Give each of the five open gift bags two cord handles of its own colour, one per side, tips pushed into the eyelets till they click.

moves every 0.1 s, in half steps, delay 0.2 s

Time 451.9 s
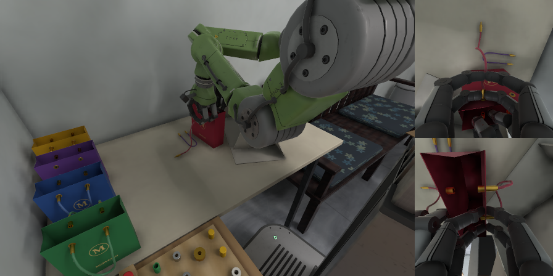C536 R507592423521595477577499564000t518496645i518508647m482509647r482497646e564527404 L493596410489598514438482576000t519507631i518495631m482490629r482509630e529549332

Rt500512493i500474487m500476487r500518489 L512502507
hold
hold
hold
L508504503i500532468m500531474r500469473
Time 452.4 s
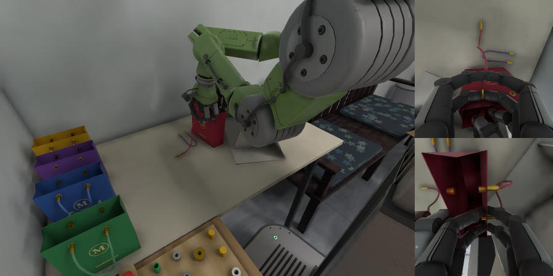C536 R508592423521595477577498564000t518497645i518509647m482510647r482498645e564527404 L493596411489598514438482576000t519507631i518495631m482490629r482509630e529549332

L503504499t500479481i500531470m500530475r500470474
L499504497t500479482i500530472m500529477r500471476
L499504494t500480483r500472477
L500502496i500529473m500528478
Ri500476488m500478489r500519488
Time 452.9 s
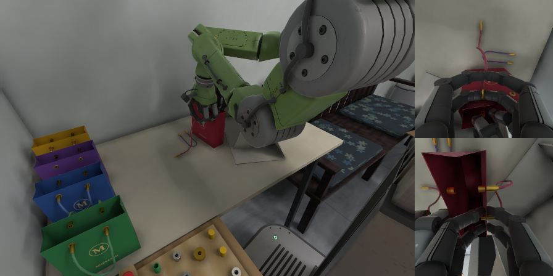C536 R507592423521595477577499564000t518497645i518509647m482510646r482498645e564527404 L493596410489598514438482576000t519507631i518495631m482490629r482508630e529549332

Lt500480484i500529474m500527479r500473478
hold
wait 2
Rt500511494i500481491m500483492r500516491
Rt500504498i500492497m500493497r500506497 Lt500488489i500520483m500519487r500481486
Rt500499500i500501500m500501500r500499500 Lt500505498i500497495m500499497r500501497
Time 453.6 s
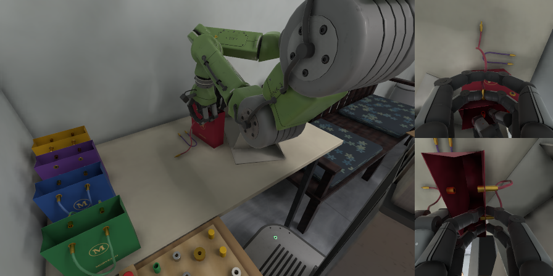C536 R507592422520595477577499564000t518496645i518508647m482509646r482496645e564527404 L492596410489598514438482576000t519507631i518495632m482490629r482509630e529549331

Rt500499500m500501500r500499500 Lt500520499i500478499m500483501r500518501
Rt500498500i500501500m500501500r500498500 Lt500522500i500474500m500479501r500522501
Rt500498500i500501500m500502500r500498500 Lt500517501m500481502r500523502
Rt500495500i500504500m500505500r500494500 Lt500506500i500490500m500491501r500516500
Rt500491501i500508500m500508500r500490501 Li500497500m500498500r500511499
Ri500506500m500505500 Lr500501500
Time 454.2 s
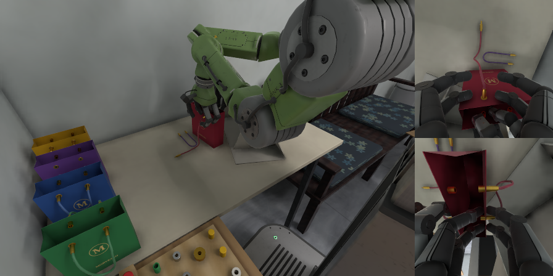C536 R507592422521595477577499564002t518493645i518511647m482512646r482493646e563527404 L493596410489598514438482576042t519530631i518471631m482471630r482530631e529549331

Rt500494501m500502500 Lr500496500
Rr500497500 Lr500493500
Rt500497500i500500499 Lr500494500
Lr500495500
Rt501498500
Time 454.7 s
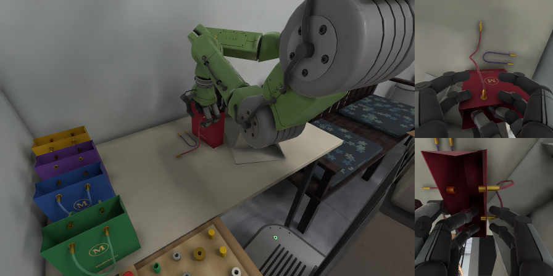C536 R507592422521595476577499564018t518484647i518517647m482518646r482484647e564527404 L493596410489598514438482576044t519530630i518470630m482470630r482532630e529549331

Lr500497500
Lr500497501
L501500498
R501486498 L496484495499498502500
R500474500 L489468488499492502500r500499500
